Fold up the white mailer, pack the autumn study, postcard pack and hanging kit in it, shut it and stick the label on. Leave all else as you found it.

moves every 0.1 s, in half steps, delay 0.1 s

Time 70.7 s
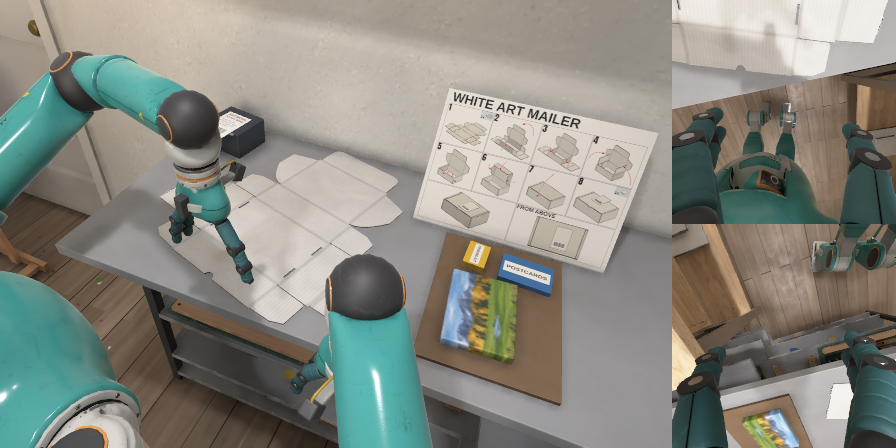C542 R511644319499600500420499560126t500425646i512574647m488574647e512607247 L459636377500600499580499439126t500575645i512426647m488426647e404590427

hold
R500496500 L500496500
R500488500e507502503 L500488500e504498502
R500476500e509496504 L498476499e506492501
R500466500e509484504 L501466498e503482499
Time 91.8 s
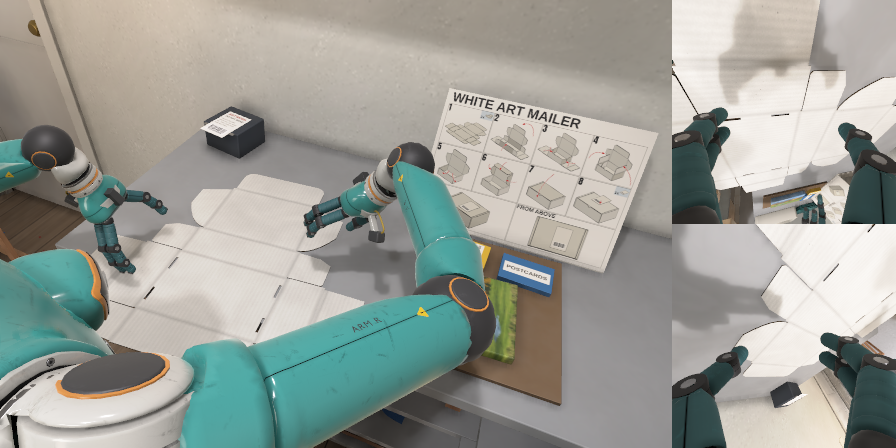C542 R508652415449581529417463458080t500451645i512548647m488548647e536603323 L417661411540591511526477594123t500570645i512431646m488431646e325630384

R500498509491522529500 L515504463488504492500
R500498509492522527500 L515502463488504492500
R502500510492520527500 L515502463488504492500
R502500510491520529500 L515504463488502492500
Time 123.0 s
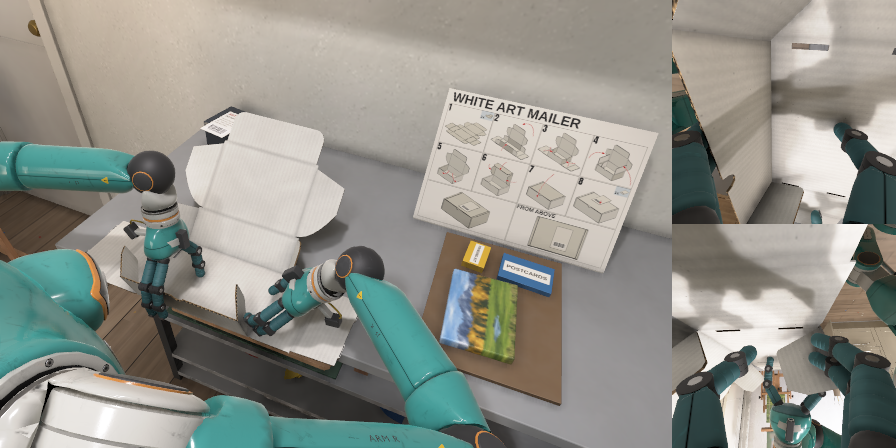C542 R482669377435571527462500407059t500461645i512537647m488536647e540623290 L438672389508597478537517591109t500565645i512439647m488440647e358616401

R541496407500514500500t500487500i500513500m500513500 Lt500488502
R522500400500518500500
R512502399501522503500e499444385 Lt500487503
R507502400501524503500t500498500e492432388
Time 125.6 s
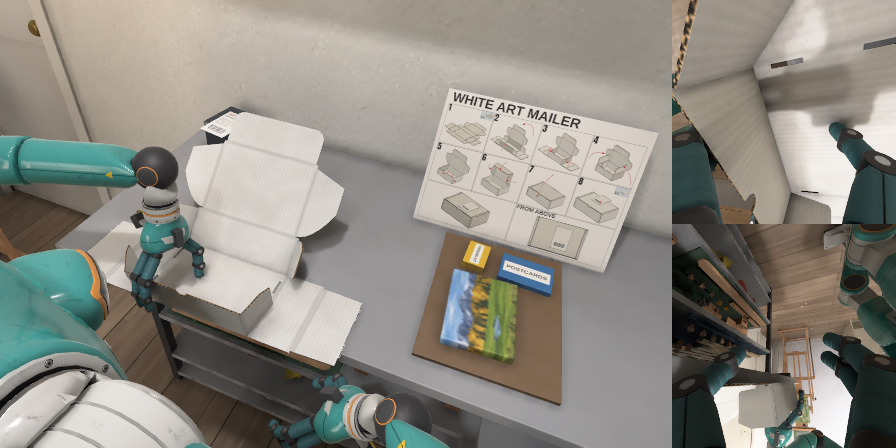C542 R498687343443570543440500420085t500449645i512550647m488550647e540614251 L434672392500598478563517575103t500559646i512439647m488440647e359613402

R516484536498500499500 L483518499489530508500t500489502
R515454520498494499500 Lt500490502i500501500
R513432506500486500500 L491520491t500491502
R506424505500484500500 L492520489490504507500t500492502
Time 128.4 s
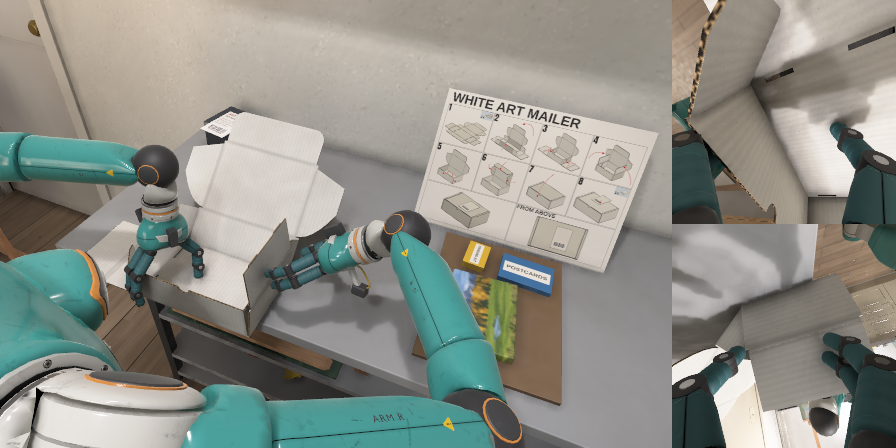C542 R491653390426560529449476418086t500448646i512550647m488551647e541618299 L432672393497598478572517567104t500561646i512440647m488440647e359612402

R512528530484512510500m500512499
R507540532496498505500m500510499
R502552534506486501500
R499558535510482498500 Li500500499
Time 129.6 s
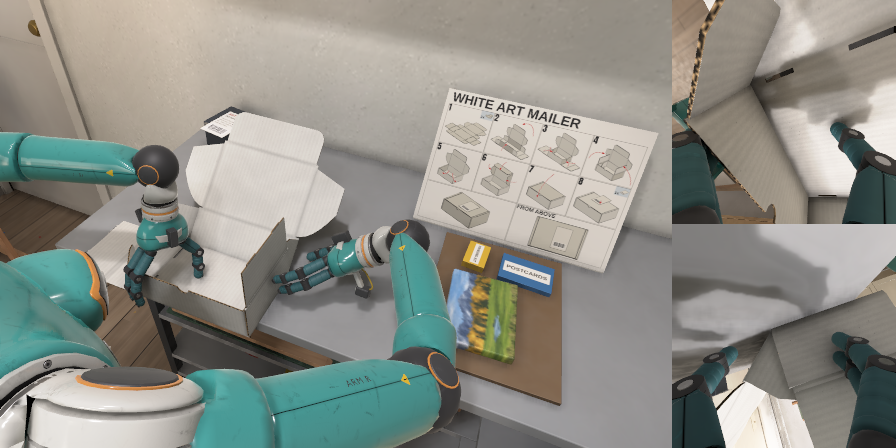C542 R493669401420556522457473414105t500439645i512560647m488562646e530624315 L432672392497598478572517567105t500561645i512439646m488440647e359612402

R486508511510474498500 Li500501501
R487510514510472498500
R487510514510472498500
R488506512507476499500m500497500
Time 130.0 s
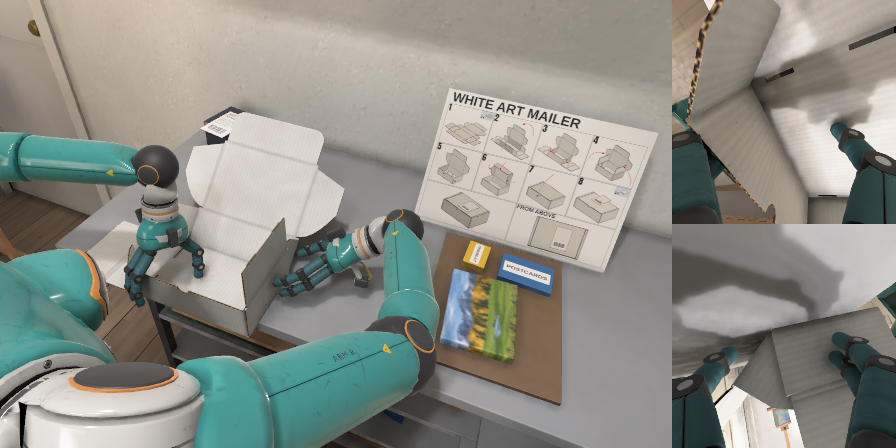C542 R490670403417556509476480405104t500439645i512560647m488559647e525623325 L432672392497598478572517567105t500561645i512439647m488440647e359612402

R492492503500486500500 Lt500501500
R494478495493494501500m500498500 Li500502500
R494470493490498502500
R494470493489500506500 Lt500501501
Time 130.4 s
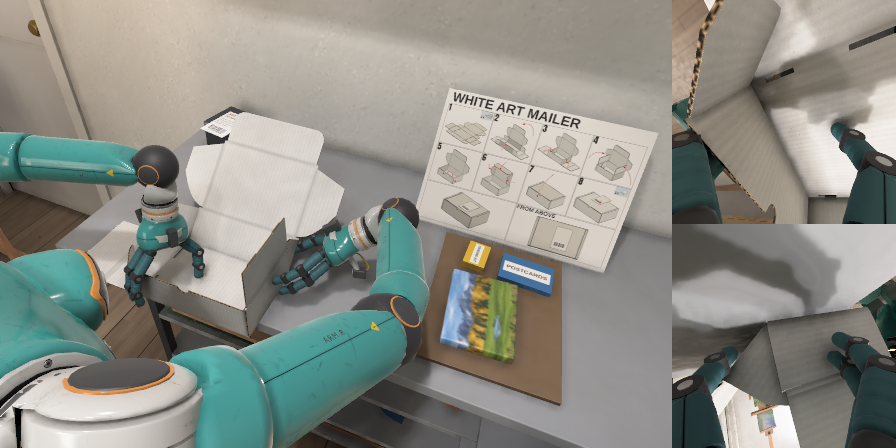C542 R488667403417555500486479403103t500439646i512560647m488557647e521620331 L432672392497597478572517567105t500562645i512439647m488440647e359612402

R493472492482504509500m500501500
R491476491474506512500
R488476492471508515500m500501500
R487478494474512514500m500501500
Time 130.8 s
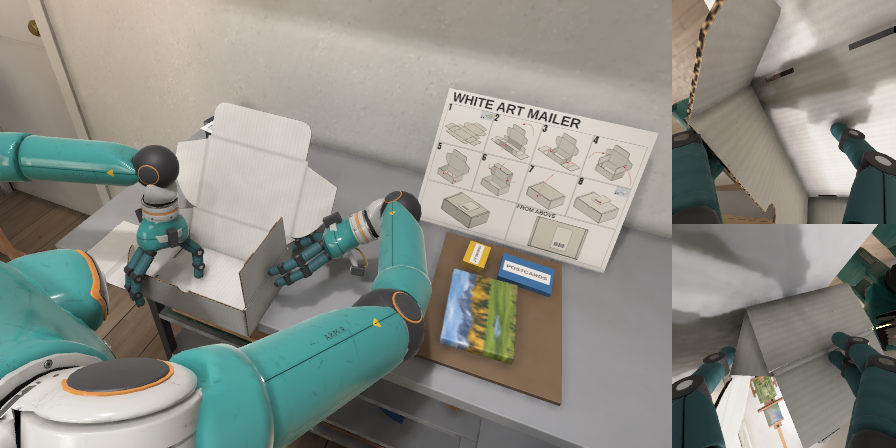C542 R487660400412547494485461409105t500438645i512560647m488559647e521618333 L432672392497598478572517567105t500561645i512440647m488440647e359612402

R486486496481518507500
R485494495487524499500t500502500
R481498493493528497500
R479500493495526496500t500503501
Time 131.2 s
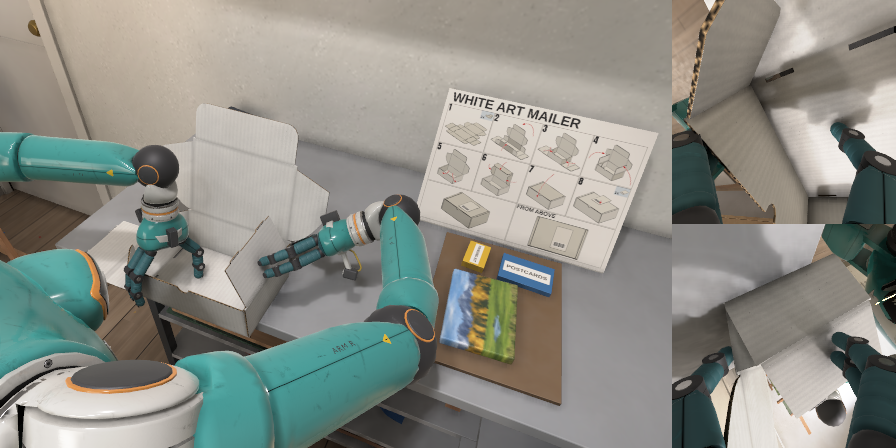C542 R483658399411546503472451417106t500437645i512560647m488561646e527621324 L432672392497598478572517567105t500561645i512440647m488440647e359612402

R481500489499522493500
R481502489502518492500
R485504493503510495500t500504501
R492504498501504498500t500505501i500497501 Lt500502501
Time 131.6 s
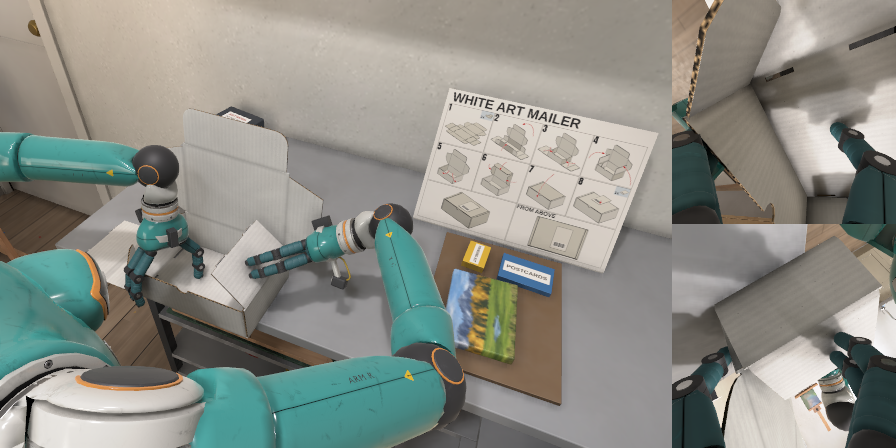C542 R481657397414550514460453421108t500436645i512562646m488560647e532623315 L432672392497597478573517567104t500561646i512440647m488440647e359612402

Rt500506501
hold
R494506499t500507501i500496501
R493504497501504498500 Lt500503500i500500501
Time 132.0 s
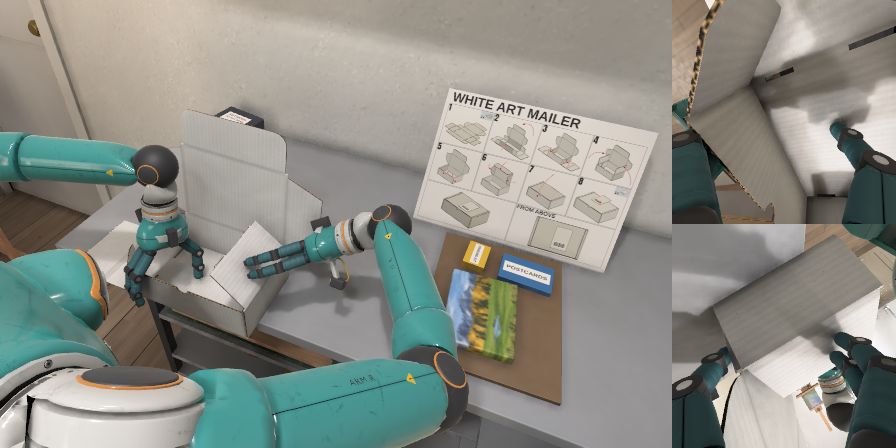C542 R481658397414550514460453422108t500436645i512562646m488560647e532623315 L432672392497598478573517567104t500561646i512440647m488440647e359612402

R492506494502506496500t500508501i500495502
R487508494507512490500e508512468
R484512497514516484500t500508501e512510459
R484514497517514482500i500495501 Li500502500
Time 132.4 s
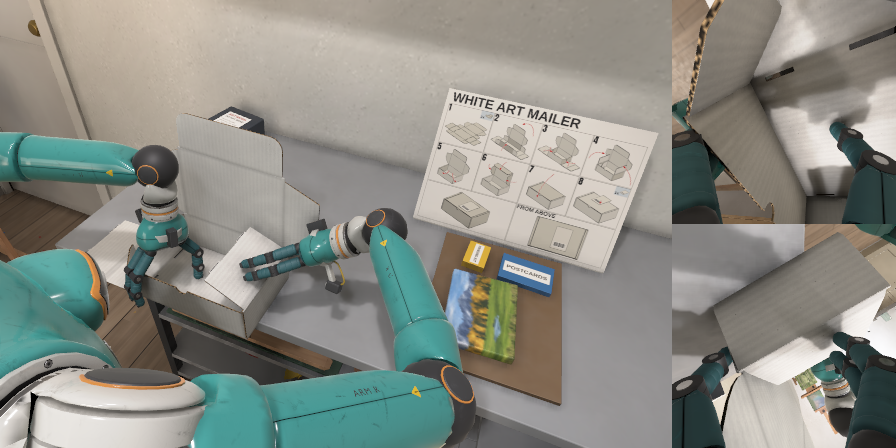C542 R479658396419554523451459423104t500439645i512561647m488560647e534624309 L432672392497597478573517566105t500561646i512438647m488440647e359612402

R488516497519510482500 Lt500504499
R491518496521506483500t500506501
R495518497523502484500
R496514498514500489500t500504501 Li500501500
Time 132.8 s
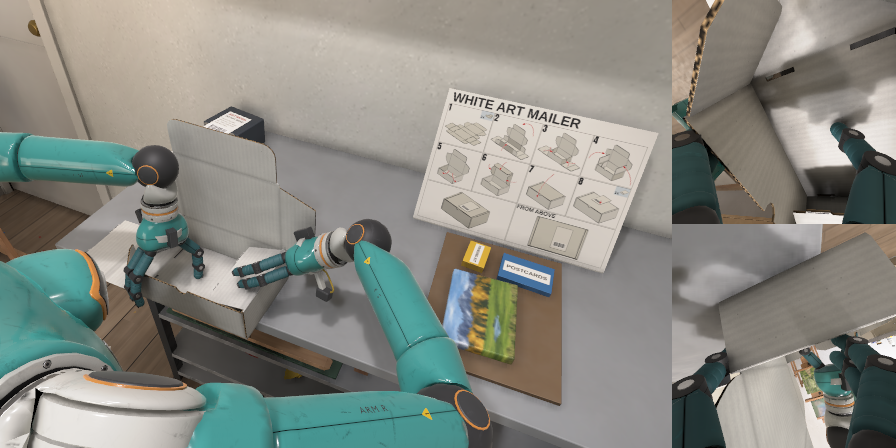C542 R478661396427559534443475422102t500441646i512559647m488560647e536624304 L432672392497597478573517566105t500561645i512440647m488440647e359612402

hold
Rt500503501i500497501
hold
R497508501500500496500t500502500i500498500
R498512504492502485500t500507501i500494501m500494501
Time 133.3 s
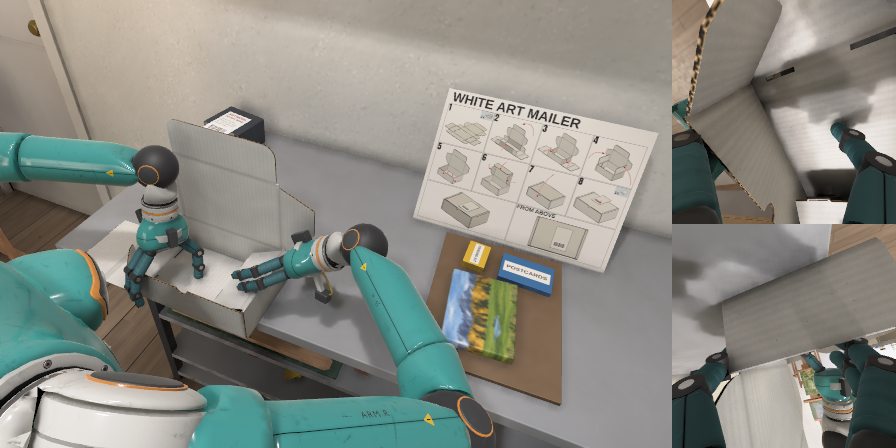C542 R478661396429560536442479421102t500441646i512559647m488560647e537624302 L432672392497597478573518566105t500561645i512440647m488440647e359612402

R500516509483506475500t500515501i500488501m500488501
R500516513481512469500t500526500i500479501m500480501 Lt500503501
R500516513483514470500t500531498i500474501m500478500
R501514512483514470500t500525498i500477501m500485500
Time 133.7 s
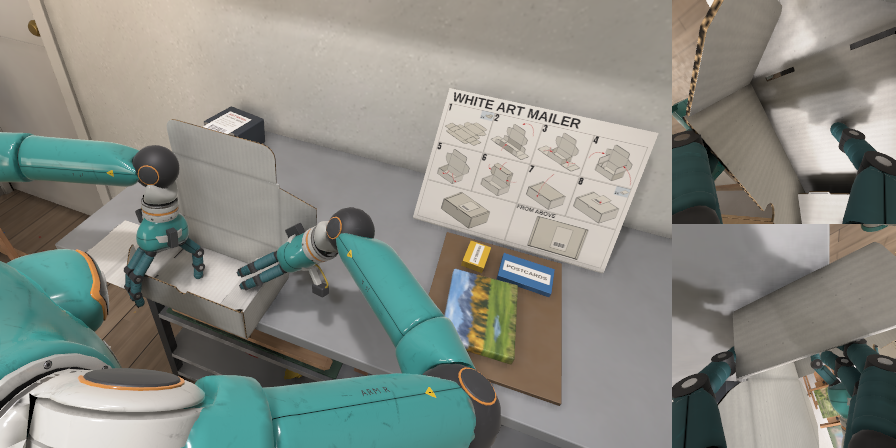C542 R479663397441574534433479429083t500450646i512554647m488546648e538619307 L432672392497597478573518566104t500561645i512440647m488440647e359612402

R499516506481516469500t500519497i500482499m500491499 Lt500504500
R497516501480518471500t500509499i500490499m500499499 Lt500505500
R498516495482520472500t500504499i500496499m500503499 Li500500499
R497516488481520474500t500499500i500501500m500507500 Lt500506500
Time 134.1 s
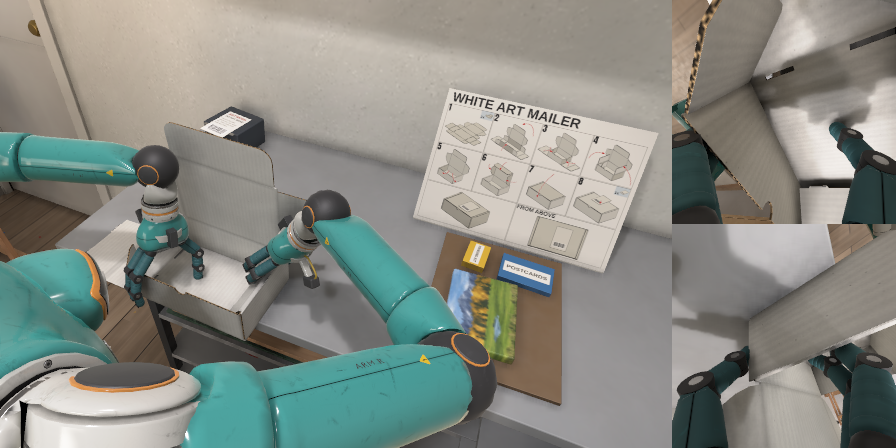C542 R480666399463587531418485444060t500461646i512540647m488535647e537613315 L432672392497597478573517566103t500560646i512440647m488440647e359612402

R496516485480520477500t500498500i500501500m500506500 Lt500506499
R494514484482518483500t500494500i500506500m500509500 Lt500507499i500500501
R492512485484516486500t500501500i500501500m500503500 Li500500501
R492510488485516489500i500501500 Lt500508499
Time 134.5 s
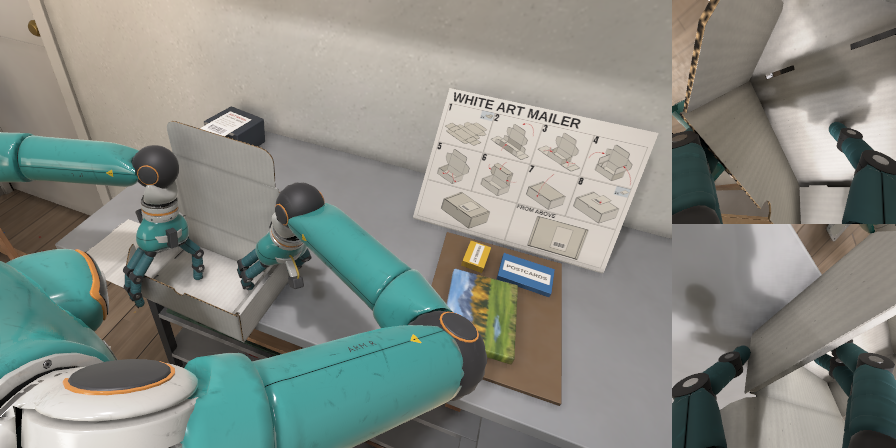C542 R479668396476594525410489457073t500453646i512543647m488543647e535612319 L432672392497597477573517566104t500560646i512439646m488440647e359612402

R496510489487516490500t500506500i500494500m500494500
R495512487487516490500t500516498i500485498m500486498
R496510489486518491500t500526495i500478497m500478496
R495508491486524491500t500528493i500477495m500478495 Lt500508499
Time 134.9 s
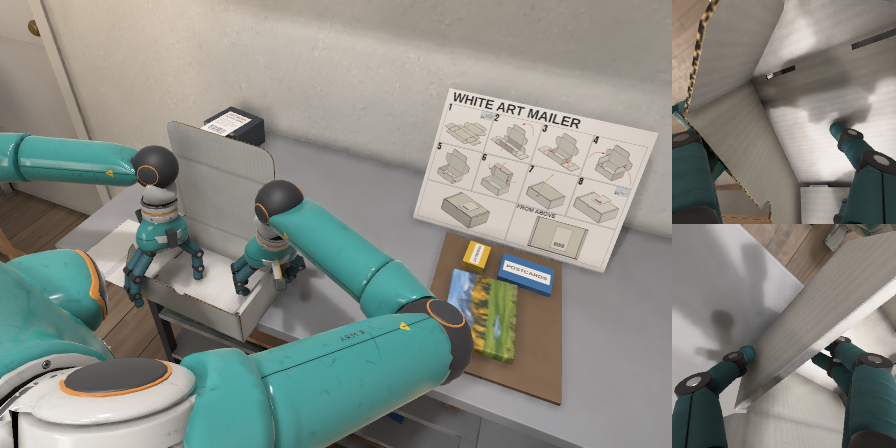C542 R478669393486597519405492470058t500462645i512537646m488535646e533612323 L432672392497597477573518566104t500561646i512439647m488440647e359612402

R493508492488528492500t500526493i500477495m500481496
R489508490488528492500t500525492i500478495m500483496 Lt500508498
R487508490488530492500t500523493i500480496m500488498
R488510488485530493500t500520494i500484497m500494500 Lt500509498
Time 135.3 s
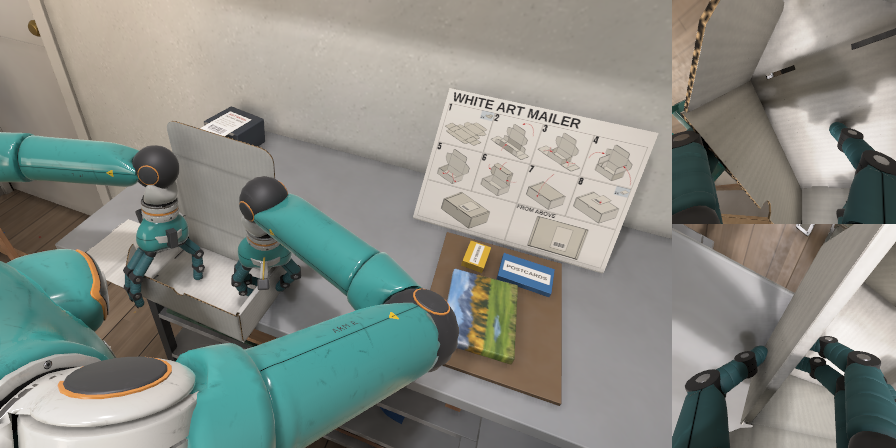C542 R478670391496599512400497493027t500474643i512524644m488512641e529613327 L432672392497597477573518566104t500560646i512439647m488440647e359612402

R488512483485530493500i500485497m500497501
R488512483488532497500t500516496i500489498m500499501
R487514485489532499500t500512497i500493499m500499500
R486514487490532502500t500508498i500499501m500502501 Lt500510499
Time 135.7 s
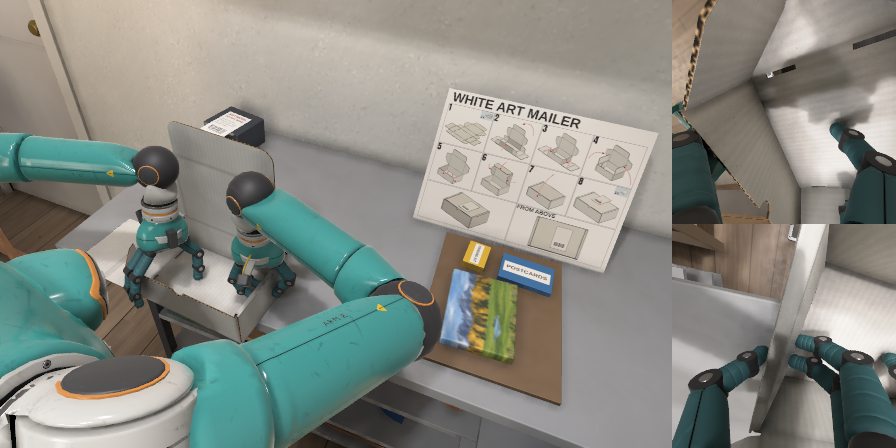C542 R477671389502600504402501518022t500476644i512519644m488512643e526614331 L432672391497597477573518566104t500560645i512439647m488440647e359612402

R487512490494530504500t500510497i500499500m500498499
R492508494498518504500t500520493i500492498m500490496 Li500501500
Rt500525490i500487496m500485494
Rt500527489i500485496m500482493
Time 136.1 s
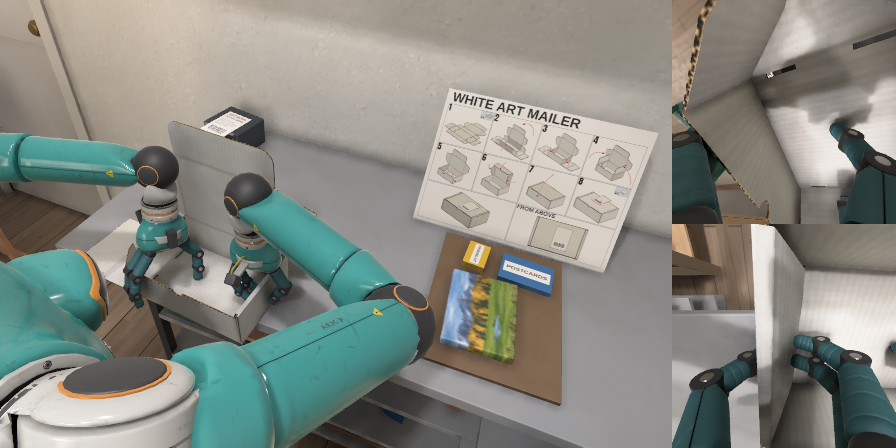C542 R476672387501600501406501535022t500477644i512518644m488514643e524616331 L432672391497597477573518566104t500560645i512439647m488440647e359612402

R496504498m500481492 Lt500511499
Rt500527488
hold
Rt500526489i500489496 Lt500512498
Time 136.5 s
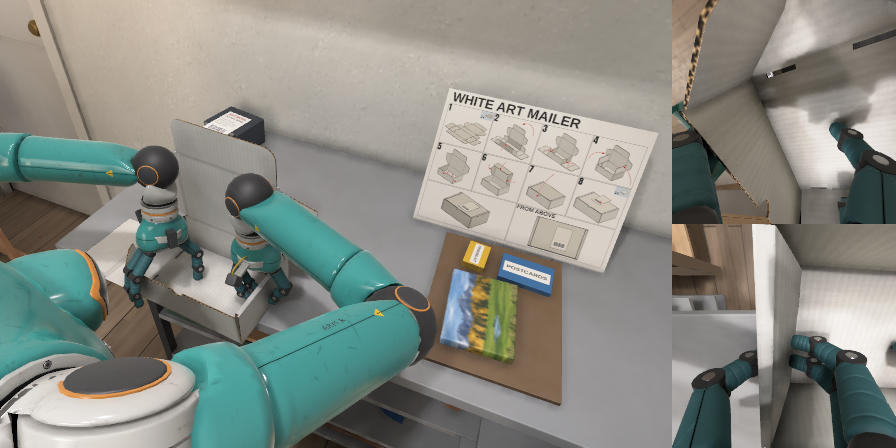C542 R476672387501600501406501535017t500478644i512514644m488511643e525616331 L432672392497597477573518566104t500560646i512440646m488440647e359612402

R494504499
R494502499
R493502501i500493498 Lt500512497
R493502501t500525489i500490498m500483492
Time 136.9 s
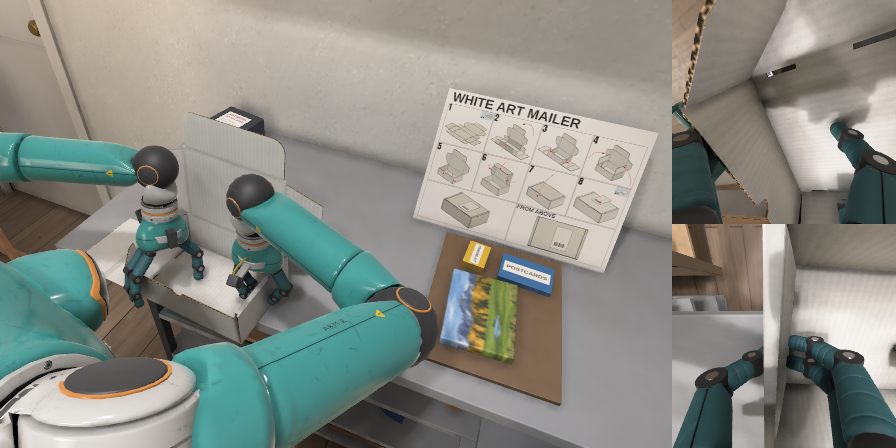C542 R477672386501600501406501535011t500482643i512511644m488508642e525616330 L432672392497597477573517566105t500562646i512440646m488440647e359612402

hold
R493502501i500490497m500483491
R494500504t500523489i500492497m500484492 Lt500508498
hold
Lt500507499
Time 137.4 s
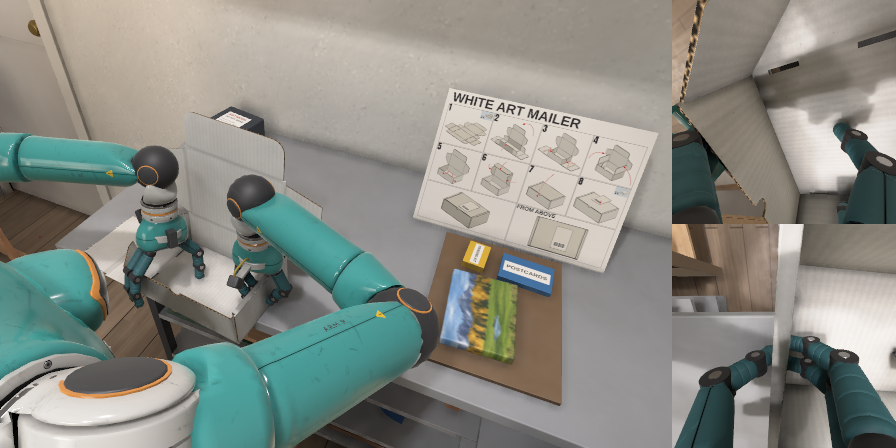C542 R477672386501600500406501535004t500485643i512508644m488504641e525616330 L432672392497597477573518566108t500565645i512440647m488440647e359612402

R496500503m500484491 Lt500506499
hold
Lt500505500
R496500503
Rt500522489m500483490 Lt500504500
R499500502
Lt500504500
Lt500503500
R499500502i500492497m500482489
Lt500503500i500499500
R502500501499500502500 Lt500502500
hold
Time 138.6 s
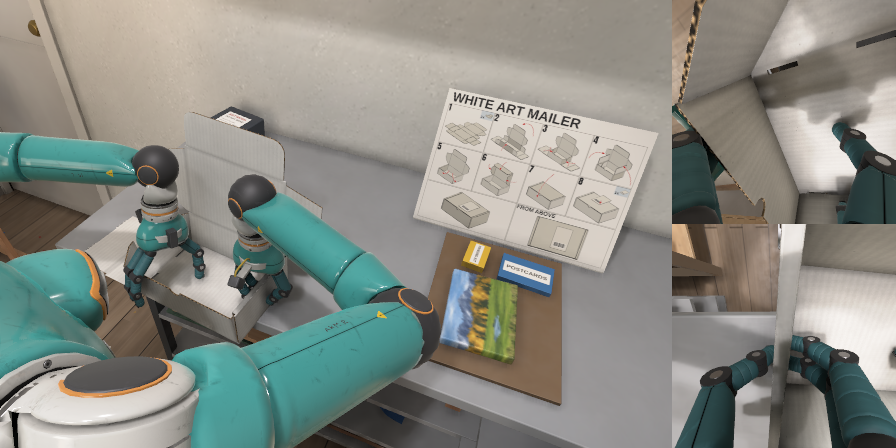C542 R477672386501600500406501535004t500486643i512509645m488505641e526616330 L432672392497597478573517566107t500563645i512440646m488440647e359612402

R502500501t500523489i500490496m500479487
Lt500502500
R503500499 Lt500501500i500501500
R504500500
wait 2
R506500507500494500500 Lt500500501
R508500515500488500500
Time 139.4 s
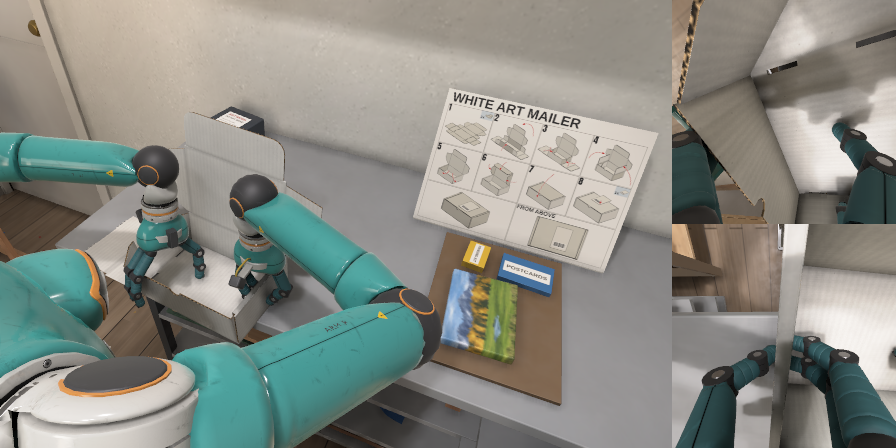C542 R477672386500600500406500535004t500487644i512509645m488505642e526616329 L432672392497597478573517566107t500563645i512439646m488440647e359612402

R510500520500488500500 Li500501501
R510500520500488500500 Lt500498501
Rt500522489i500489496m500478486
R502500510502496501500 Lt500495501
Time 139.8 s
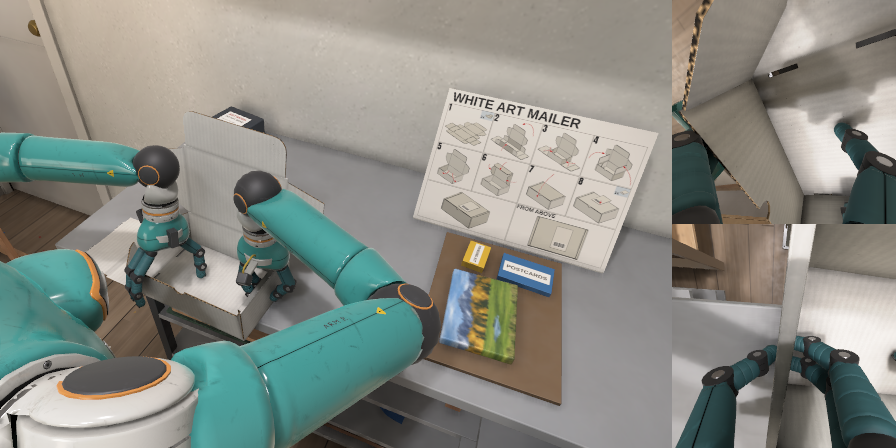C542 R479672388501600500404501527004t500487644i512510645m488505642e525614331 L433672392497597478573517566109t500566645i512440647m488440647e359612402

R501500507
Lt500493502i500500499
R501502503500500500500 Lt500492502
Lt500491502
Lt500491502
Lt500490502
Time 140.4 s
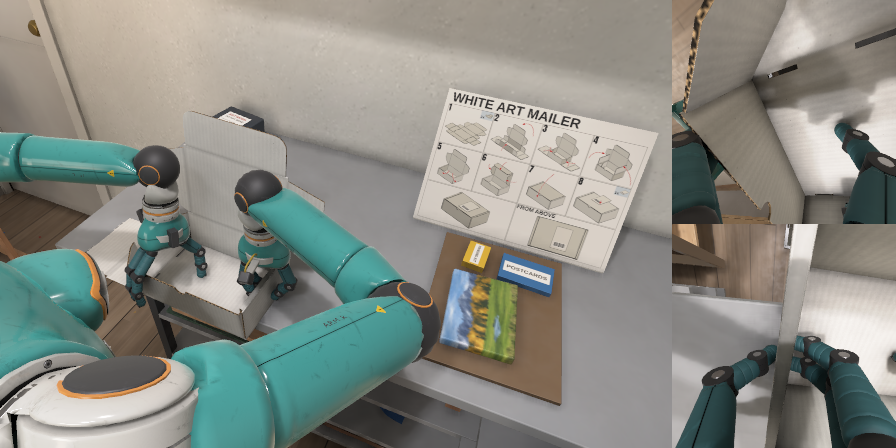C542 R479672388501600499403501526004t500486644i512510645m488505642e525614331 L433672392498598478573517566108t500565645i512439646m488440647e359612402

R501500503500500500500m500477485 Lt500490503
Lt500489503
Lt500489503i500500501
Lt500488503
Rt500521490i500490496m500478486 Li500501501
Rt500510496i500495498m500489494 Lt500487503
Rt500499500i500500501m500500501 Lt500487502
Rt500498500i500502500m500501500 Lt500486502
R502502501t500498500i500503500m500503500 Li500502501
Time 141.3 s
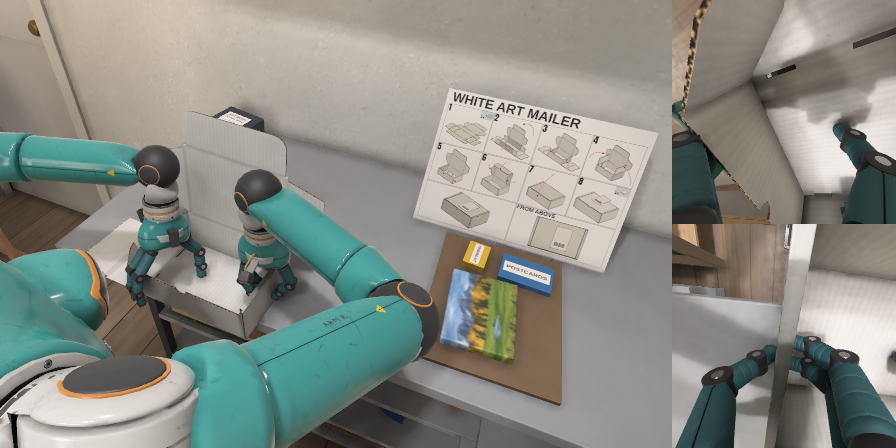C542 R479671388501600500403501526007t500485645i512510646m488506642e525614331 L433672393498598478573517566108t500564645i512438647m488440647e359612402

Lt500486502i500503501
R500502500 Lt500485502
hold
Li500503500
Rt500501500 Lt500485502
hold
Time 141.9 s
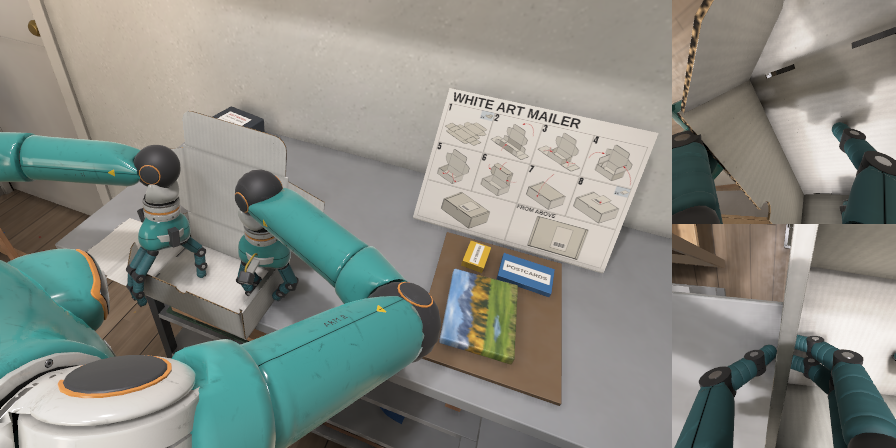C542 R479672388501600500403501526010t500483644i512513646m488508642e525614331 L433672393498598478573517566106t500563645i512440647m488440647e359612402

R498494495503506508500 Lt500485502
R499482484508514517500 Lt500484502
R501462483509514519500t500501499
R503444488508508517500
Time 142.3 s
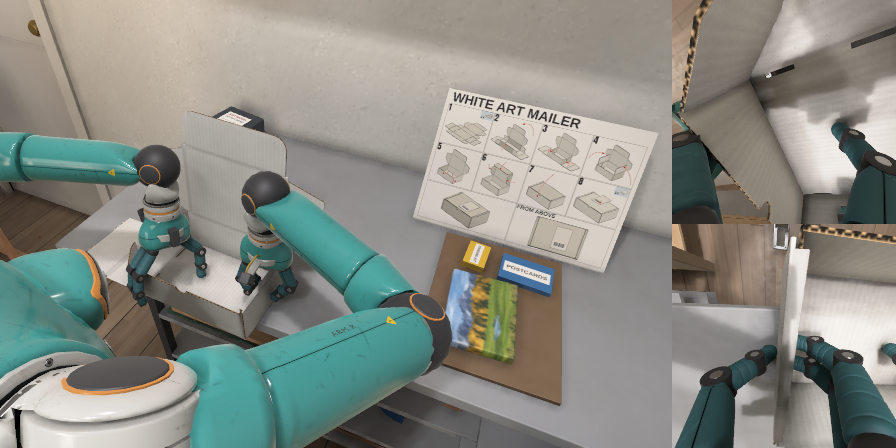C542 R479669386493600503405492532011t500484645i512513646m488510643e528615327 L433672393498598478573517566105t500562645i512440646m488440647e359612402

R504434495507504514500m500497499
R506434496505502513500
R513452495504500511500m500495498 Li500501501
R521480492t500499501i500502500m500500499
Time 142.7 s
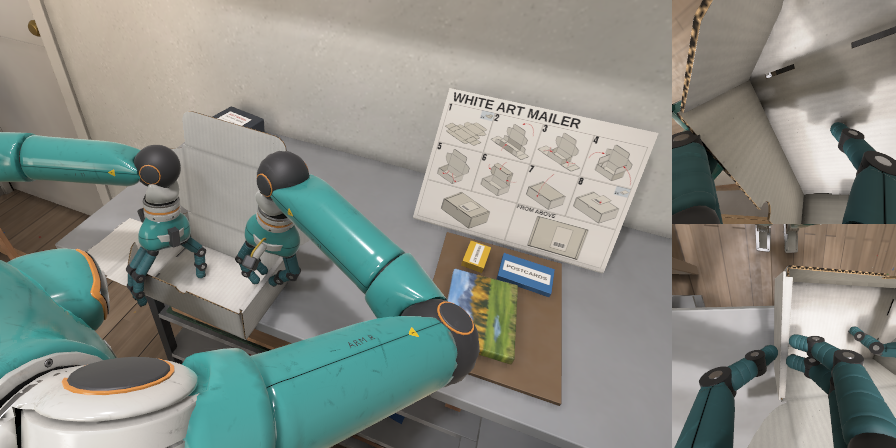C542 R480655385483598509408481534010t500485644i512514646m488509642e534611322 L433672393498598478573517566104t500561645i512440646m488440647e360612402

R517504492t500498501i500503500m500506502
R508514497t500497502i500504501m500508504
R502518501m500508504
R500520500m500505503
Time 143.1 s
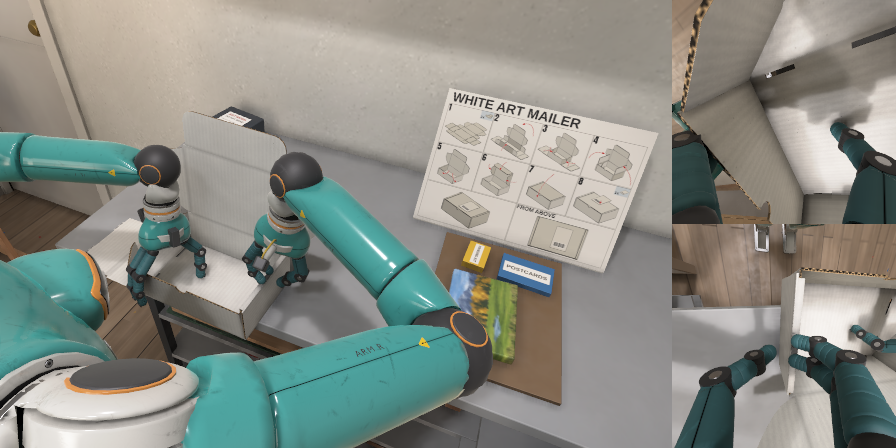C542 R482656384481598509408479533016t500482645i512517646m488514645e536611318 L433672393498597478573517566105t500561645i512439647m488440647e360612402

R500516500t500499500m500503501
Ri500502501m500502501
Rm500503501 Lt500486502i500501500
Ri500503502
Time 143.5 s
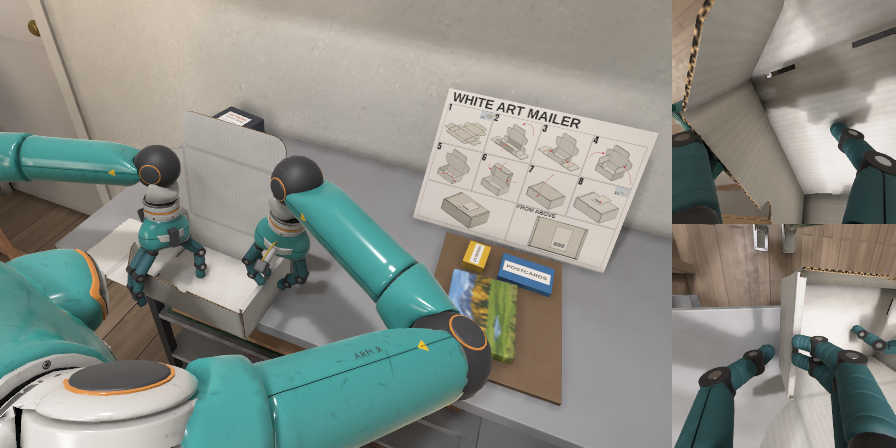C542 R482656384480598510408478533018t500481645i512517645m488516646e536611318 L433672393498597478573517566104t500561645i512440647m488440647e360612402

hold
Rm500503501
Rm500503502
Ri500503503
R497504501499498497500t500491500i500513503m500514502 Lt500487502
R491488505498494495500t500484500i500523502m500524501 L489518490i500499500
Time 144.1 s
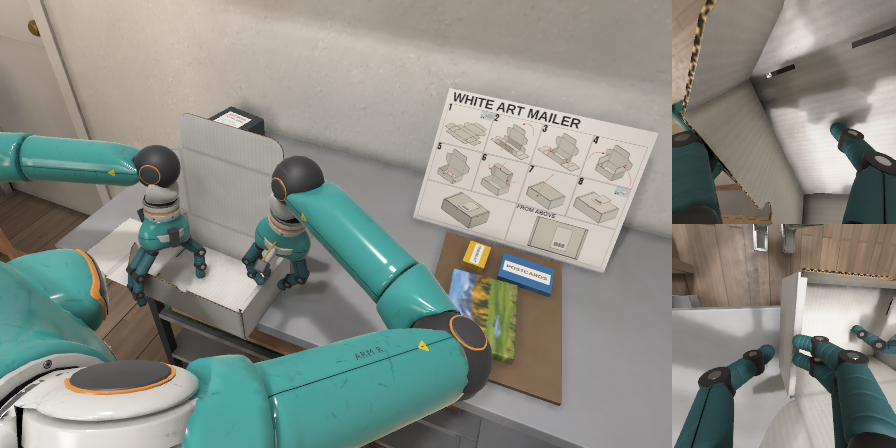C542 R482656384480598510408478533019t500481645i512517646m488517646e536611318 L433672393498598478573517566104t500561645i512440647m488440647e360612402

R478478510499486493500i500526501m500526500 L488518488
R467480518500476491500i500514499m500511499
R460490519500468491500i500501499m500500499 L488518488
R458496520500466491500i500495499m500495500 L488518488
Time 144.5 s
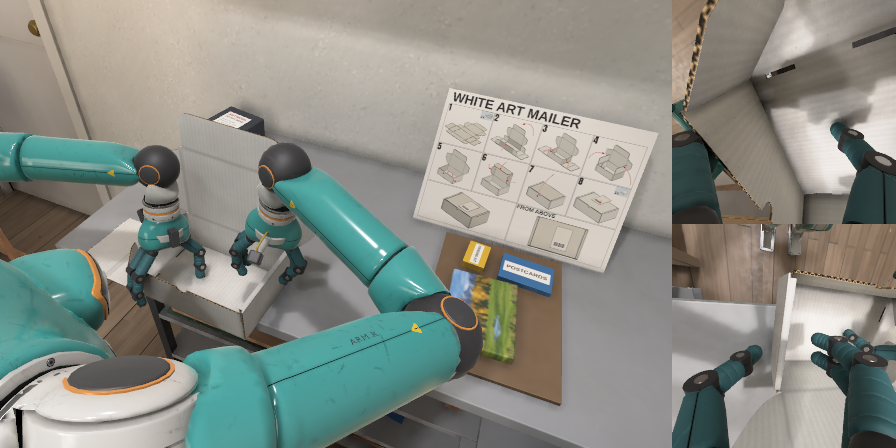C542 R478653385484598507404482523057t500466646i512540648m488540647e533609324 L433672392498597478573517566104t500560646i512440647m488440647e359612402

R458496520501468489500m500496500 L489518486
R459496521501468489500i500497500 L489518486t500488502
R458498518500468491500 L489518486
R458502518500468491500i500499500m500499500 L489518486t500489502
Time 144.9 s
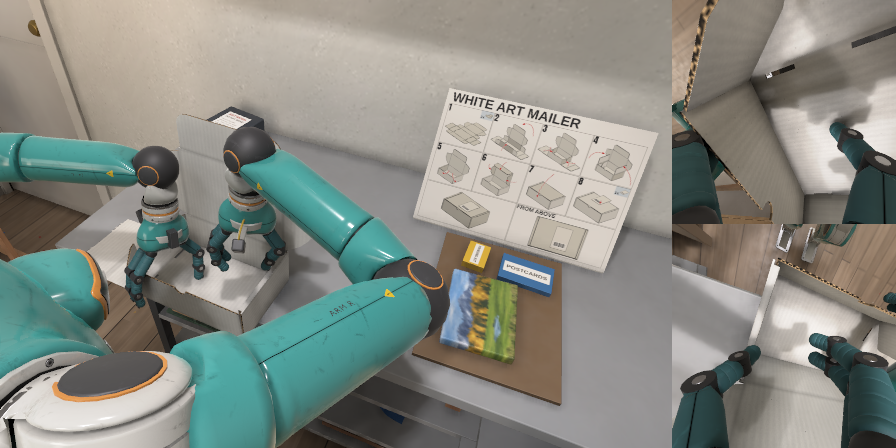C542 R469652390490599504401490498053t500465645i512535647m488535647e526607335 L433672392497597478573517566104t500561646i512440647m488440647e359612402

R463520518502472492500 L489518486
R472550513501478494500 L489520486
R481578509500484496500
R491592505 L489518486
